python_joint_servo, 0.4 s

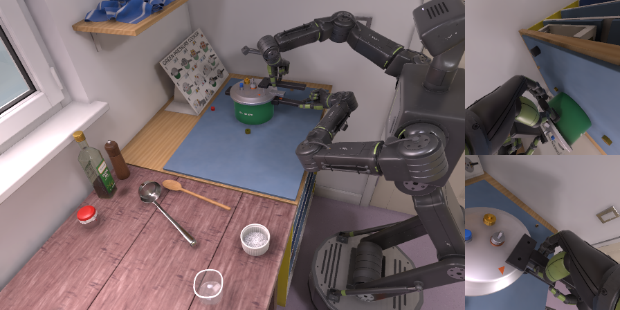R joints 110 26 -110 74 86 -113 131, 544 -265 201, -6 0 -100, -6 -100 0, 24, tips 15 27 124, 23 66 125, 6 66 125, -10 43 56, -22 42 51. L joints 62 -14 -90 95 1 -74 -19, 419 -254 114, 95 2 -30, 7 96 27, 24, tips 15 -27 124, 24 -64 125, 6 -66 125, -10 -43 56, -22 -42 51. Torso joints 445. Base. Camera 230 899 877, 32 -67 -67, -93 -37 -7
right.servo_j([1.925, 0.461, -1.927, 1.284, 1.501, -1.979, 2.294])
right.gripper.move(0.024)
right.move_thumb(0.015, 0.027, 0.124)
right.move_index(0.023, 0.066, 0.125)
right.move_middle(0.006, 0.066, 0.125)
right.move_ring(-0.010, 0.043, 0.056)
right.move_little(-0.022, 0.042, 0.051)
left.servo_j([1.087, -0.237, -1.577, 1.662, 0.011, -1.296, -0.326])
left.gripper.move(0.024)
left.move_thumb(0.015, -0.027, 0.124)
left.move_index(0.024, -0.064, 0.125)
left.move_middle(0.006, -0.066, 0.125)
left.move_ring(-0.010, -0.043, 0.056)
left.move_little(-0.022, -0.042, 0.051)
torso.move(0.445)
base.move(0.000, 0.000, 0.000)

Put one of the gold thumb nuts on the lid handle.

right.servo_j([1.946, 0.435, -2.006, 1.282, 1.529, -1.941, 2.296])
right.gripper.move(0.009)
right.move_thumb(0.017, 0.058, 0.112)
right.move_index(0.021, 0.050, 0.120)
right.move_middle(0.005, 0.048, 0.117)
right.move_ring(-0.010, 0.044, 0.055)
right.move_little(-0.021, 0.041, 0.052)
left.servo_j([1.086, -0.237, -1.576, 1.664, 0.009, -1.298, -0.325])
left.gripper.move(0.008)
left.move_thumb(0.015, -0.040, 0.121)
left.move_index(0.023, -0.060, 0.124)
left.move_middle(0.006, -0.057, 0.122)
left.move_ring(-0.010, -0.043, 0.055)
left.move_little(-0.022, -0.042, 0.050)
base.move(0.000, 0.000, -0.001)
